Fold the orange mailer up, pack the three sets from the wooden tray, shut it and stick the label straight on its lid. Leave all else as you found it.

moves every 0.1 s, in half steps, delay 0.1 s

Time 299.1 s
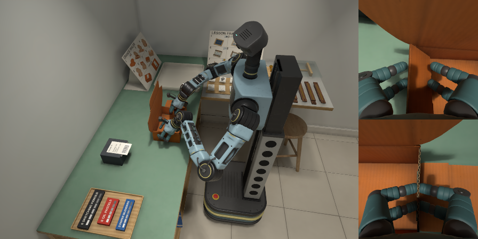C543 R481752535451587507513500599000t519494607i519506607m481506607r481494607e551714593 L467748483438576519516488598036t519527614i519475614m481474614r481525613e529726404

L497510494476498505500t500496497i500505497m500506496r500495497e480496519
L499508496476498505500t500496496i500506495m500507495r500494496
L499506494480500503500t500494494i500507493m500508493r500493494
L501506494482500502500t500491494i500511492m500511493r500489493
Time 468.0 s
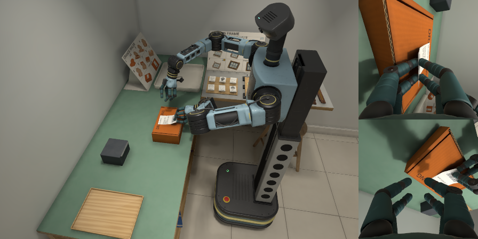C543 R475719530472594480558500418024t519480631i519520631m481520631r481480631e552658585 L490735502417554514447416509000t519507630i519495630m481496631r481507630e517672428

R472524429 L510498497502506500500
R470526425 L512498496
R472528427 L512498496500504500500
R476530427 L510500499500504500500
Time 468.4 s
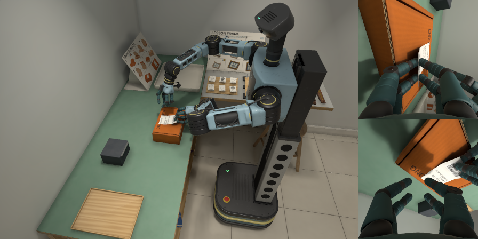C543 R470723520473594480558500419024t519480631i519520631m481520631r481480631e546661577 L491735502417554516447416510000t519507630i519495630m481496631r481507630e517672427

R482534430
R493544434
R502548441
R508546458 L502498500
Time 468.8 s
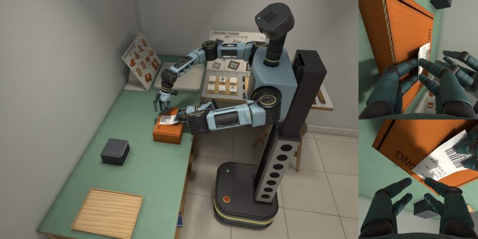C543 R466728508473594480558500419024t519480631i519520631m481520631r481480631e541664566 L492735502418554517447416511000t519507630i519495630m481496631r481507630e517672426

R507538477
hold
R504512497
Ri500501500
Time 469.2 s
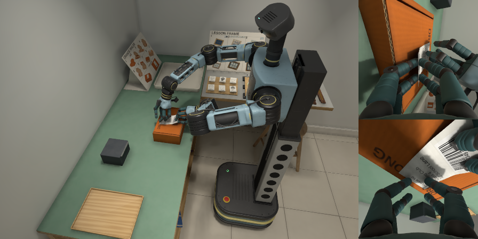C543 R467735503472594480558500418023t519480631i519519631m481520631r481480631e540668562 L492735502418554517447416511000t519507630i519495630m481496631r481507630e517672426

hold
Ri500502501
hold
Ri500503501
R502506502
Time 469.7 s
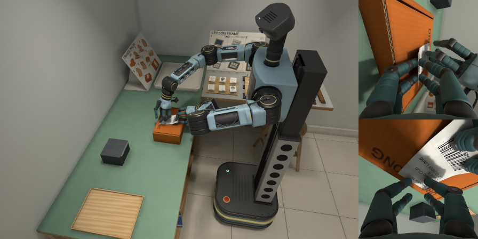C543 R467735503472594480558500418023t519480631i519519630m481520631r481480631e540668562 L492735502418554517447416511000t519507630i519495630m481496631r481507630e517672426

R502508502i500503502 Lt500491496m500514492
hold
R502508502i500502501
Ri500501500
